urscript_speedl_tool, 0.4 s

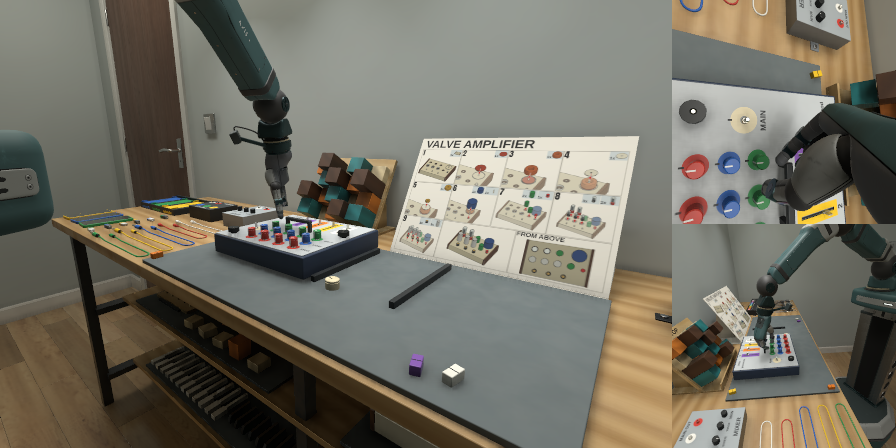R -134 162 813, 15 88 -45, -8 46 88, 10, tips 15 29 124, 15 65 125, 6 44 74. Base. Camera 266, 0 23 97, 100 1 0

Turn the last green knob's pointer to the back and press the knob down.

speedl(in_tool([0.004, 0.000, 0.001, -0.18, 0.04, 0.24]), a=5)
rq_move(247)
set_thumb([0.000, 0.012, 0.000])
set_index([0.000, -0.010, 0.000])
set_middle([0.000, 0.000, 0.000])
set_base([0.000, 0.000, 0.000])
